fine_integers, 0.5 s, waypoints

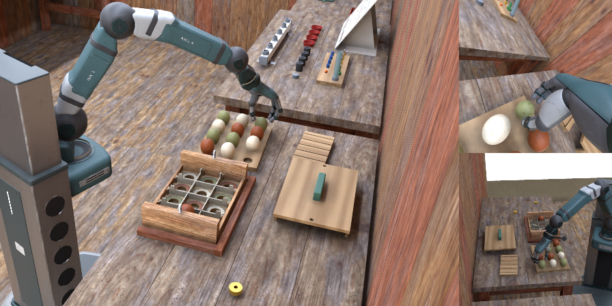R 544 -365 67, -2 2 -100, 78 -62 -3, 43, tips 15 18 124, 21 76 126, 4 76 126. Base. Camera -700 -1158 858, 68 50 -54, 62 -78 6
54443,-36453,6679,-28030,-13529,204,4330,1482,1793,12438,2123,7615,12571,361,7629,12581,0,0,0

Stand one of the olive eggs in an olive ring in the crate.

54469,-36484,5456,-28038,-13514,230,4133,1487,2079,12438,2121,7318,12569,362,7339,12584,0,0,2
